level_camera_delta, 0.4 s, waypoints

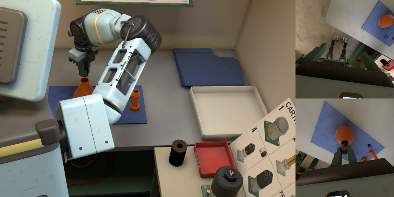R -158 971 1092, -1 100 -1, 60 1 80, 18. L -401 748 821, 0 100 0, 93 0 37, 110. Base. Camera 1129, 7 71 70, 100 -9 0

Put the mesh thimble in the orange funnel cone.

R500511501500500500495 L499500500500500500500 B500500500
